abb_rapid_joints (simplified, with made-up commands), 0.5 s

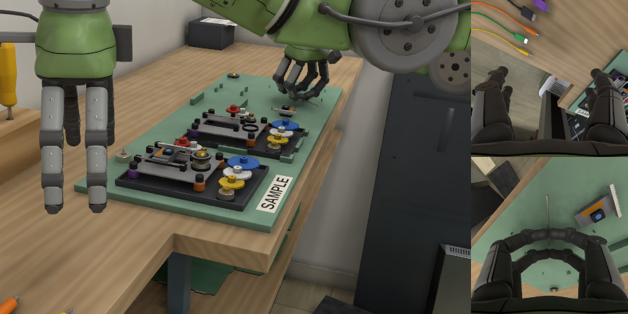R joints 15 -15 24 108 123 141 53, 407 -295 26, 12 -8 -99, 55 84 0, 0, tips 18 -8 130, 18 6 131, -18 6 130, -18 -6 131. L joints 30 -18 85 48 114 155 -155, 434 403 143, 0 0 -100, 51 -86 0, 126, tips 18 74 147, 18 -74 147, -18 -74 147, -18 74 147. Torso joints 744. Base. Camera 120 814 374, 32 -86 -40, -92 -38 6
T_ROB_R: MoveAbsJ [15.0,-15.2,24.3,108.2,122.7,141.1,52.6], v10, fine, tool0;
T_ROB_R: g_MoveTo 0.0;
T_ROB_R: Set_thumb [18.3,-7.7,130.2];
T_ROB_R: Set_index [18.4,6.0,130.7];
T_ROB_R: Set_middle [-18.4,5.9,130.4];
T_ROB_R: Set_ring [-18.4,-5.8,130.5];
T_ROB_L: MoveAbsJ [30.3,-17.9,84.9,48.2,114.5,154.5,-155.1], v10, fine, tool0;
T_ROB_L: g_MoveTo 126.1;
T_ROB_L: Set_thumb [18.4,74.0,146.6];
T_ROB_L: Set_index [18.4,-74.1,146.5];
T_ROB_L: Set_middle [-18.4,-74.1,146.5];
T_ROB_L: Set_ring [-18.4,74.1,146.5];
Set_torso [744.3];
Set_base [0.0,0.0,0.0];

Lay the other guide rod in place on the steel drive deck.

T_ROB_R: MoveAbsJ [0.3,-14.4,33.6,103.4,112.0,153.4,43.9], v200, fine, tool0;
T_ROB_R: g_MoveTo 0.3;
T_ROB_R: Set_thumb [18.2,-5.2,128.6];
T_ROB_R: Set_index [18.4,2.0,128.6];
T_ROB_R: Set_middle [-18.4,1.8,128.3];
T_ROB_R: Set_ring [-18.4,-1.8,128.4];
Set_base [0.0,0.1,0.0];
